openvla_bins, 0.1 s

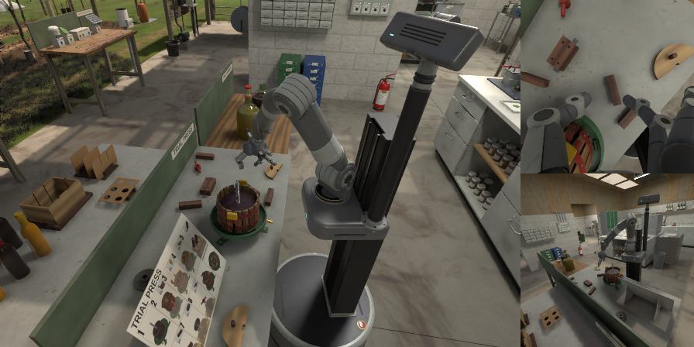R -54 -45 1436, -24 59 77, 90 -17 41, 54, tips 0 -40 175, 30 125 157, 0 38 178, -30 124 157. Base. Camera 1790, 1 -79 -61

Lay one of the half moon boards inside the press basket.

134 124 142 134 118 116 92 128 128 128 128 128 128 128 128 128 128 128 128 128 128 128
